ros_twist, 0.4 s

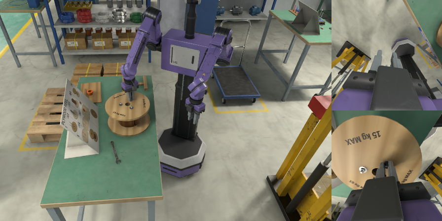R 455 -230 1029, 0 0 -100, -85 53 0, 12. L 572 213 1114, 0 0 -100, -44 -90 0, 28. Base. Camera 1500 407 1981, -71 -27 -66, -38 92 3

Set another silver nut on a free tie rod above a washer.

right_twist: {linear: {x: 0.000, y: 0.000, z: 0.000}, angular: {x: 0.00, y: 0.00, z: -0.01}}
right_gripper: {position: 0.000}
left_twist: {linear: {x: 0.000, y: 0.000, z: 0.000}, angular: {x: 0.00, y: 0.00, z: 0.00}}
left_gripper: {position: 0.028}
cmd_vel: {linear: {x: 0.000, y: 0.000}, angular: {z: 0.000}}
